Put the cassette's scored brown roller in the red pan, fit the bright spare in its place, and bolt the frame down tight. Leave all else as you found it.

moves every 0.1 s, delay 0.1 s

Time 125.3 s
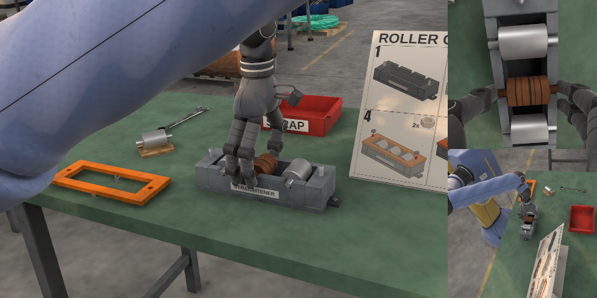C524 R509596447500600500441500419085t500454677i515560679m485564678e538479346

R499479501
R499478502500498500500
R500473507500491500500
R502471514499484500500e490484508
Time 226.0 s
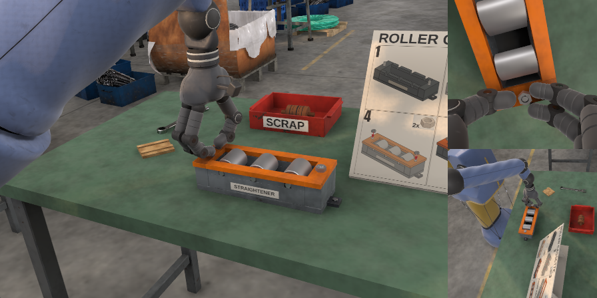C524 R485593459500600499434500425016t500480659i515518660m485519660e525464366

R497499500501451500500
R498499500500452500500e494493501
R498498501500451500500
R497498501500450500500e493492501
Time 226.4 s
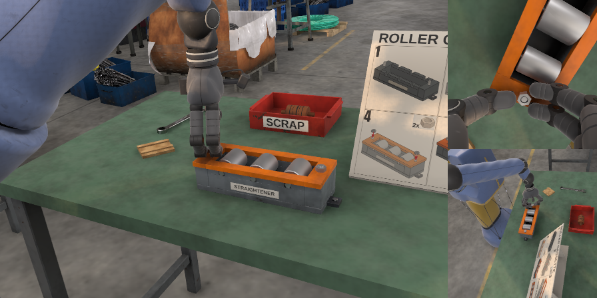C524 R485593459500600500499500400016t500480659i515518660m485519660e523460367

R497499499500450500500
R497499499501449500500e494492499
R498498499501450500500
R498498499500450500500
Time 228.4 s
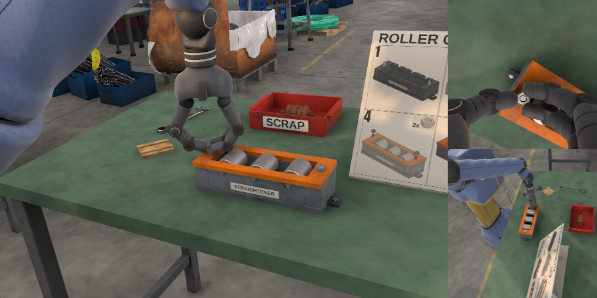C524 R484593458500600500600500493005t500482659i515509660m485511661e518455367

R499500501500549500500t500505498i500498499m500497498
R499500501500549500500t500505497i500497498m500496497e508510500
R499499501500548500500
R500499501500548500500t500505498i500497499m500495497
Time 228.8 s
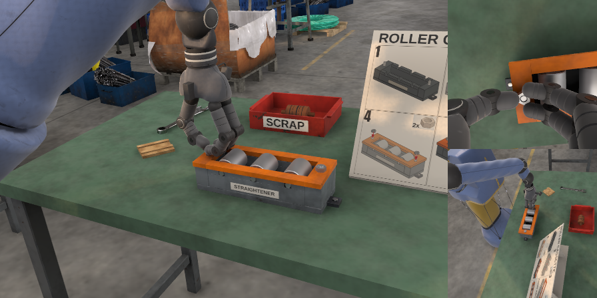C524 R484593459500600500572500430004t500485658i515509659m485512661e522459366

R500499501500549500500t500504499m500494497e507511501
R500499501500550500500
R500500501499549500500e507510501
R500500501499549500500
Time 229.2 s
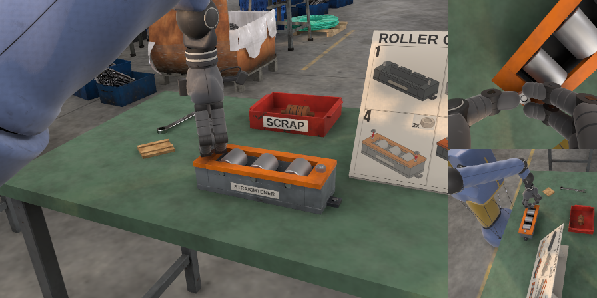C524 R485593459500600500508500400003t500485658i515509659m485513661e525463366

R500500500500549499500e507510500
R500500500500549499500
R500500500500549500500e507510499
R500500500500549500500
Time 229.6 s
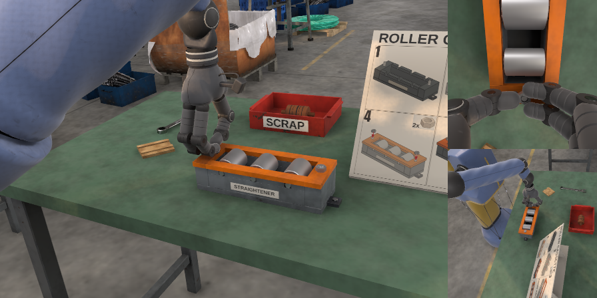C524 R485593459500600500440500420003t500485658i515509660m485513661e527467366

R500500500500549500500e506509499
R500500500500549500500
R500500500500549500500
R499500500500547500500e503504499
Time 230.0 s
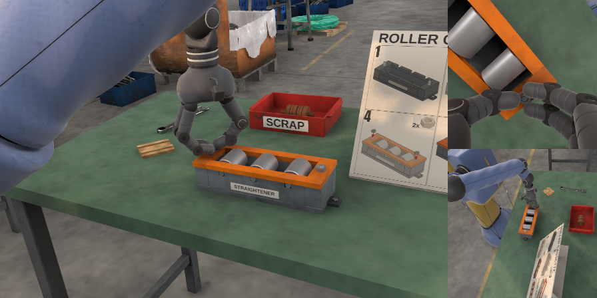C524 R485593458500600500402500479003t500486658i515510660m485513661e530470365

R499500500499546500500e499498500
R499500500499546500500
R499500500500547500500e504507499
R499500500500549499500
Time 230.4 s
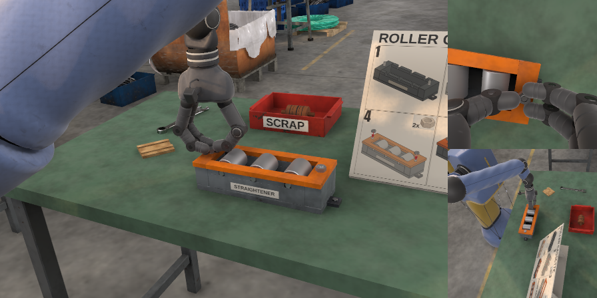C524 R485593458500600500411500546003t500485658i515509660m485513661e531471365

R499500500500550499500e505508500
R499500500500549500500
R499500500500549500500e506509499
R499500500500549500500
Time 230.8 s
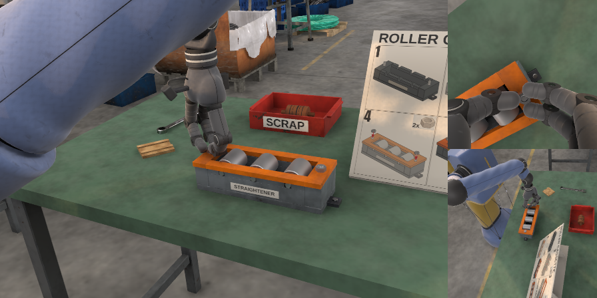C524 R485593458500600500464500593003t500485658i515509660m485512661e532474365

R499500500500549500500e505508499
R499500500500549500500
R499500500500546500500
R499500500500529500500e503506500
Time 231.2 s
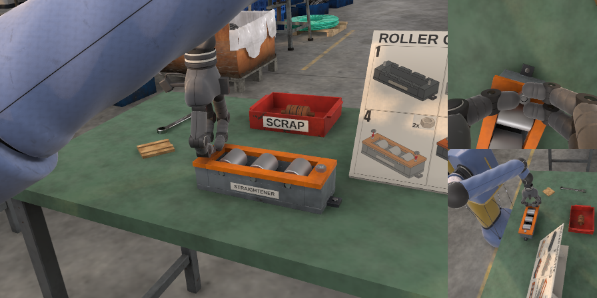C524 R484593458500600500534500594003t500485658i515509660m485512661e534477365

hold
hold
R500500500500500500500
hold
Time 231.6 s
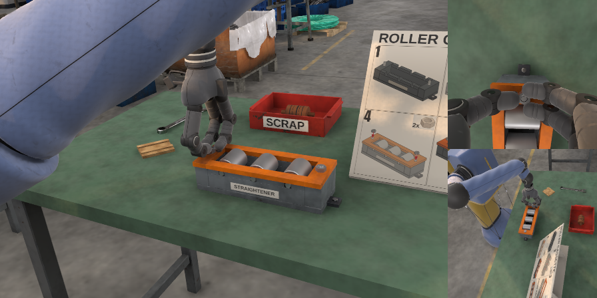C524 R484593458500600500550500587003t500485658i515509659m485512661e534478366

hold
R499499500500500500500
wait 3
R499499500500500500500
hold
Rt500503499i500497498m500493496
hold
Rm500494496
R499499500500499500500t500501499i500499499m500497498
R499500499500496500500t500499500i500501500m500501500
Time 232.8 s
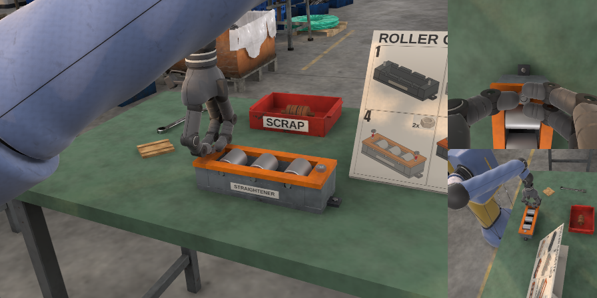C524 R484593458500600500551500586003t500485658i515509659m485512661e534478366

R499500499500495499500t500498500i500502500m500502500
R499500499500496499500t500497500i500503500m500504500
R500500500500496500500t500496500i500504500m500505500
R500499500500495500500i500509501m500506500
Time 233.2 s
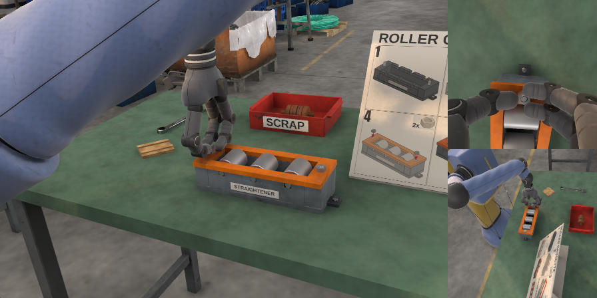C524 R484593458501600500546500589007t500483658i515510659m485514661e534477366

R499499500500489500500i500509501m500504500
R498499499500481500500i500508501
R499499499500470500500i500502500m500500499e499497498
R500498500500459500500t500500501i500499500
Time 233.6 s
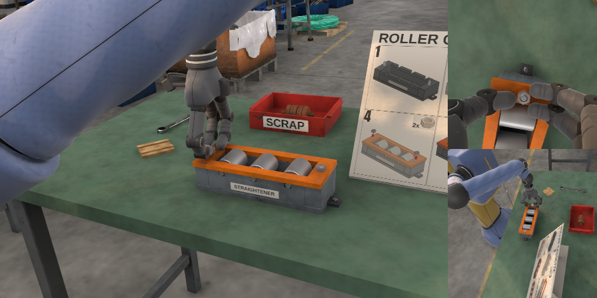C524 R484593458500600500530500595017t500480658i515520660m485519661e534478366

R500498500500454500500e497494499
R499499500500451500500
R499499501500451500500e496494499
R500499501500451500500
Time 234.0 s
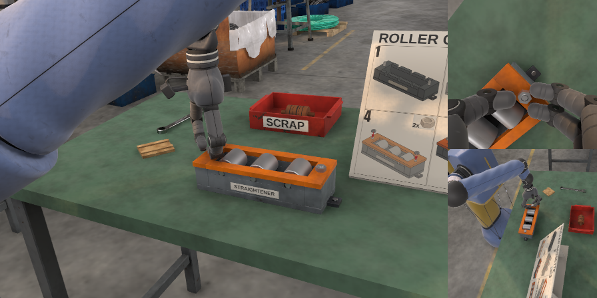C524 R485593458500600500467500594016t500480659i515519660m485518660e533475365

R500498501500452500500e497494499
R499499500500451500500
R499499501500451500500e496493500
R499498501501451500500
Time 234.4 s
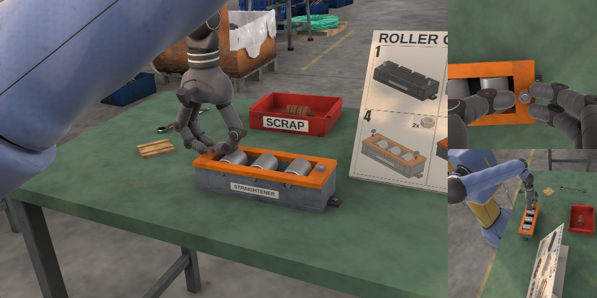C524 R485593458500600500413500549016t500480659i515519660m485518660e531472365

R499498501501451500500e496493499
R499499501500451500500
R498499501500451499500e495493502
R498499501500450500500
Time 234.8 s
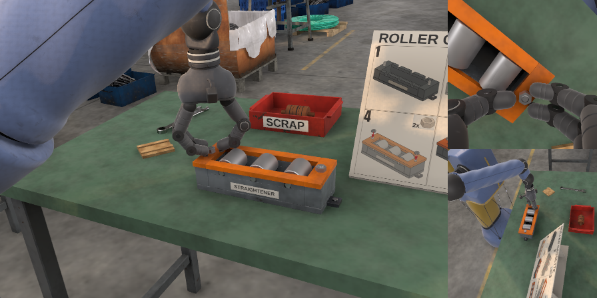C524 R485593458500600500402500480016t500480659i515519660m485518660e529468366

R498498501500451500500e495493500
R498498501501452500500
R497499501501451500500e494492500
R498499500500451500500
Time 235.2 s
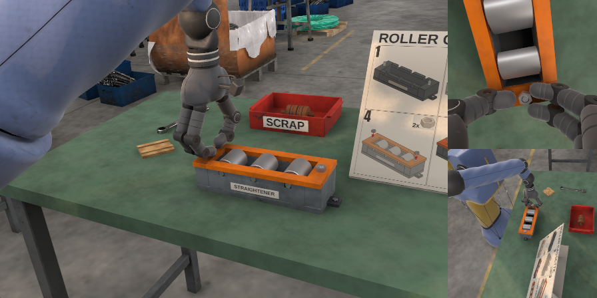C524 R485593459500600500440500420016t500480659i515519660m485518660e526465366

R498498500500451500500
R497499500500451500500e495493500
R497499500500451500500
R497498500501451500500e494492500
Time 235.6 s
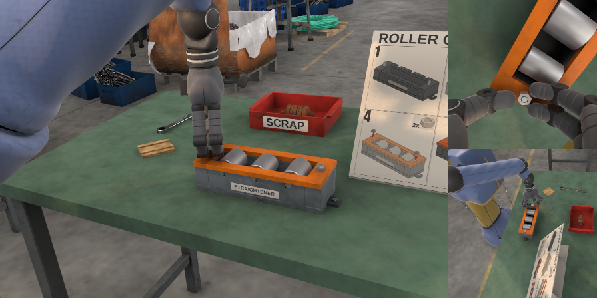C524 R485593459500600500508500400016t500480659i515519660m485518660e523461367

R498498500501451500500
R498498499500451500500
R498499499500451500500e493493500
R498499499500451500500
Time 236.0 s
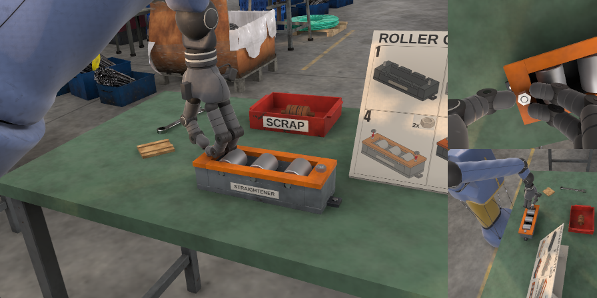C524 R484593459500600500572500430016t500480659i515519660m485518660e520457367

R498498499501451500500
R499498499501452500500e494492500
R500499498500453500500
R498498500500468500500
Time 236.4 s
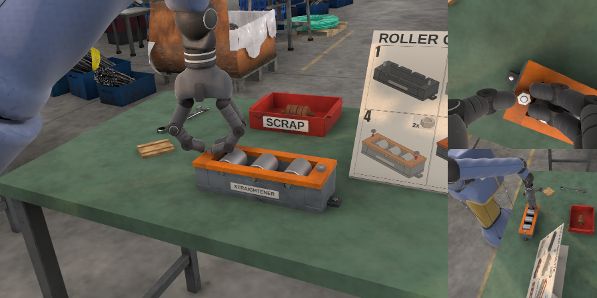C524 R484593458500600500600500495016t500480659i515519660m485518660e517453367

R498499500500486500500
R499499500
hold
Rt500503500i500498500m500498500
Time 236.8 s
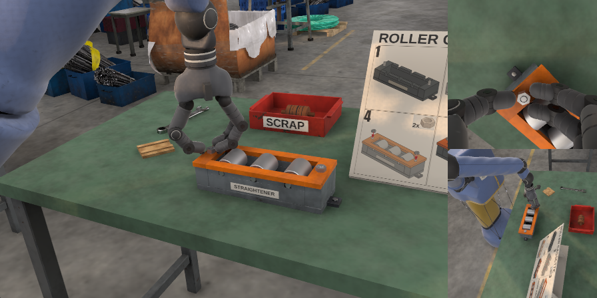C524 R484593458500600500597500524016t500480659i515519660m485518660e516452367

R498499500500501500500t500505500i500495500m500495500
R498499500500503500500t500505500e507509499
R499499500500504500500t500504500i500495500m500495500e511513498
R500499500500505499500t500501500i500495500m500495500e512514499
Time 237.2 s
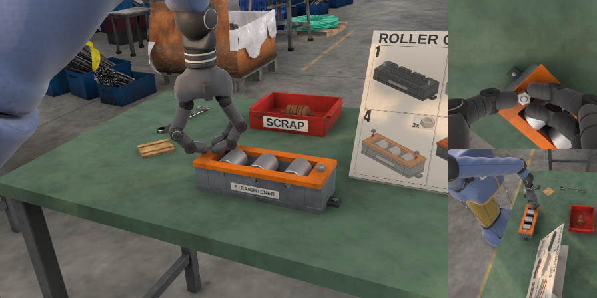C524 R484593458500600500598500522009t500484659i515515660m485515660e516453367

R499498501500511499500t500499500i500495500m500495500
R499499500500519500500t500499499i500495500m500495500
R498499501500531500500t500502499i500500499m500500499
R498500501500542500500t500504498i500500499m500498498e508510501
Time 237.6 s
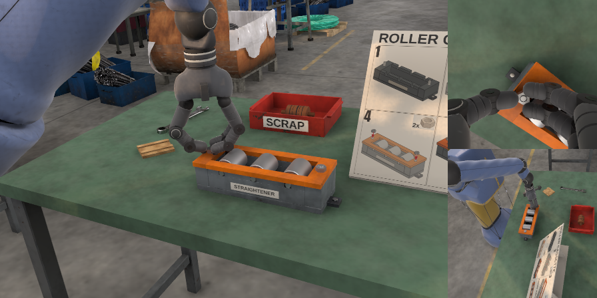C524 R484593458500600500600500506005t500483659i515510660m485511661e520457366

R498500502500548500500t500506497i500499498m500497497
R499499502500550500500i500498499m500496498e508511501
R500499501500550500500t500504498m500495497
R500499501500549500500i500497499e507510500
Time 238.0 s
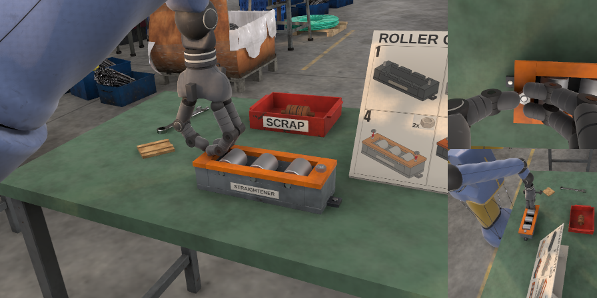C524 R484593459500600500582500443004t500485658i515510659m485512660e523461366

R500499501500549500500
R500499501499550500500
R500500501499550500500e507510501
R500500501500549499500
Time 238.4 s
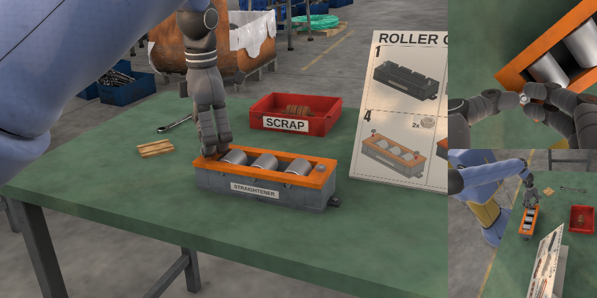C524 R484593459500600500523500403003t500485658i515510660m485512660e526465366

R500500500500549499500e507509499
R500500500500549500500
R500500500500549500500e507510499
R500500500500549500500
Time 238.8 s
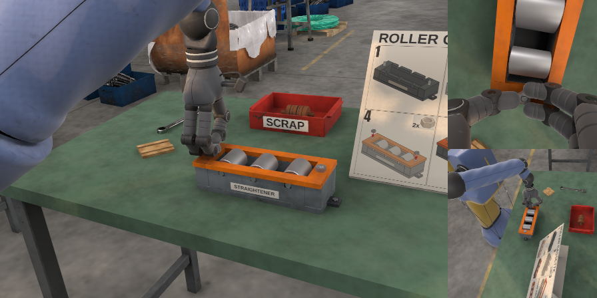C524 R485593459500600500453500412003t500486658i515510660m485512660e528468366

R500500500500549500500e506510499
R500500499500548500500t500502499m500493496
R500500499500547500500e500501499
R499500499499548500500
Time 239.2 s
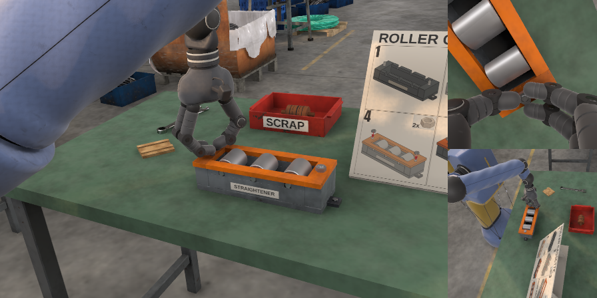C524 R485593459500600500407500464003t500486658i515510660m485513660e531471365

R499500500499548500500e503504500
R499500500500549500500
R499500499500550499500e506509499
R499500500500550500500
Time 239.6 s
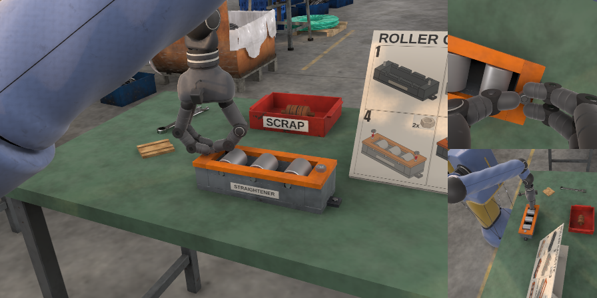C524 R485593458500600500406500533003t500485658i515510660m485512660e531472365

R499500500500549500500t500502500i500497498m500494497e505509499
R499500500500549500500
R499500500500550500500e505508500
R499500500500550500500
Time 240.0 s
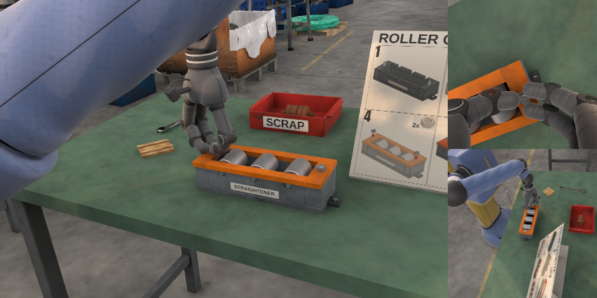C524 R485593458500600500451500587003t500485658i515510660m485512660e533475365

R499500500500550500500e504508501
R499500500499550500500
R498500500499548500500
R499500500500533500500e503507499
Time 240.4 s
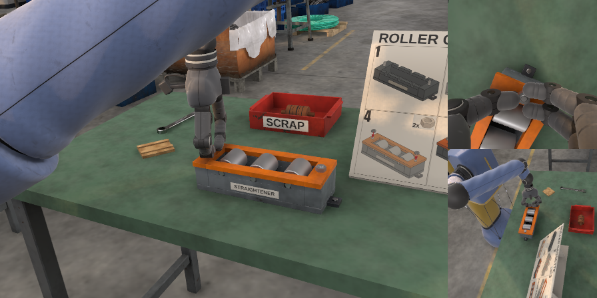C524 R484593458500600500522500597003t500485658i515510660m485511660e535478366

hold
hold
R499500499500500500500
hold
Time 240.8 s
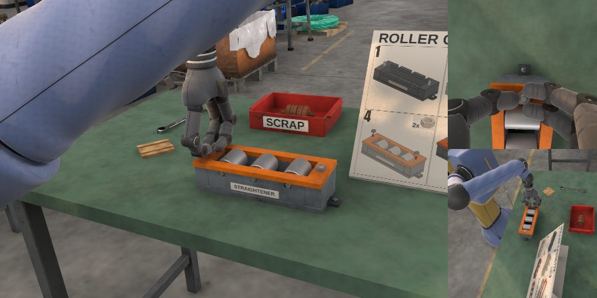C524 R484593458500600500550500587003t500485658i515510659m485511660e535479366

hold
R499499500500500500500
hold
hold
Rm500494496
R499499500
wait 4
R499500500500498500500t500502500i500499499m500497498e499497499
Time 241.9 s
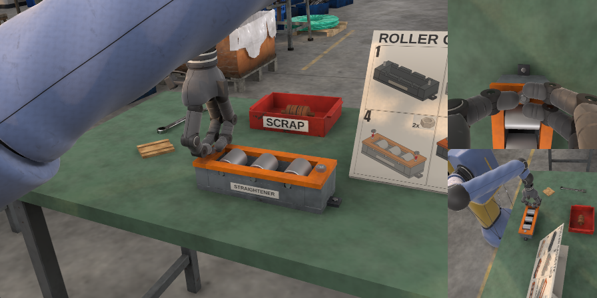C524 R484593458500600500550500586003t500484658i515510659m485511660e535479366

R499500499500496500500t500501500i500499500m500499500e496492499
R499500499500496499500t500498500i500501500m500502500e495490499
R499500499500496499500t500497500i500503500m500503500e495491498
R499500500500495500500t500495500i500504500m500505500e497495498
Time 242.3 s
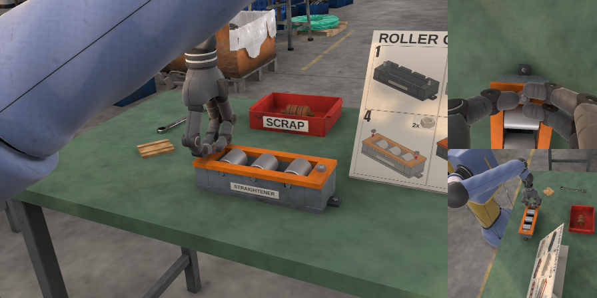C524 R484593458500600500547500588004t500484658i515510659m485511660e533476366

R499499500500493500500t500496500i500507500m500506500
R499499500500486500500t500498500i500508500
R499499500500477500500i500505500
R499499500500466500500i500502501e499496498
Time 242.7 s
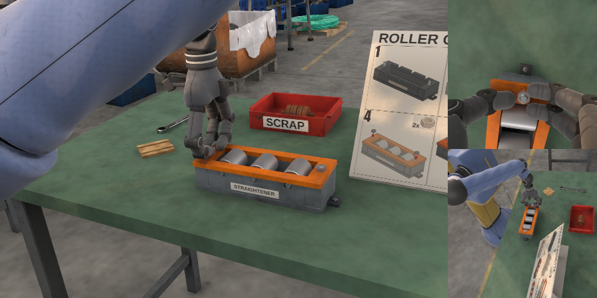C524 R484594458500600500535500594015t500480658i515517659m485517660e532474366

R500498500500456500500
R499498500500454500500e497494498
R500499500500454500500
R500499500500455500500
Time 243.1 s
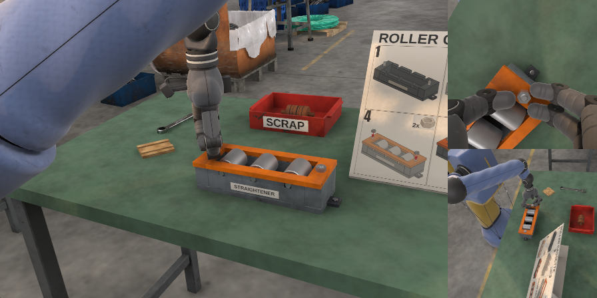C524 R485594458500600500478500598017t500479658i515519660m485518660e531471365

R500499500500453500500
R499499501500452500500
R499499501500450500500
R499499501500451500500
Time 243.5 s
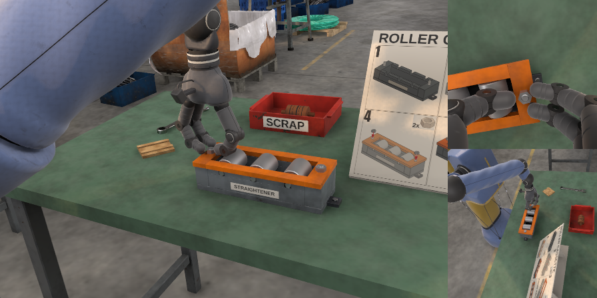C524 R485594458500600500421500562017t500479658i515519660m485518660e530470365

R499498501501452500500e496494499
R499498501501451500500
R499498501500451500500
R498499501500451500500e495493502
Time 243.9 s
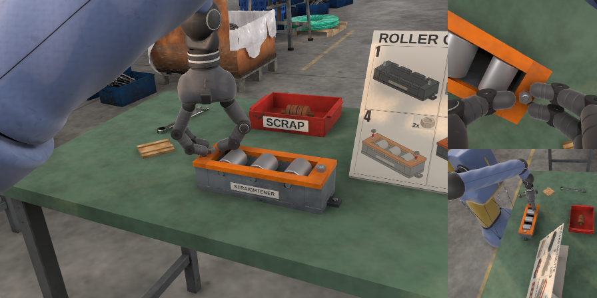C524 R485594458500600500400500494017t500479658i515519660m485518660e528467365

R498499501500452500500
R498499501501451499500e494492500
R498499501501451500500
R498498500500451500500e494493500
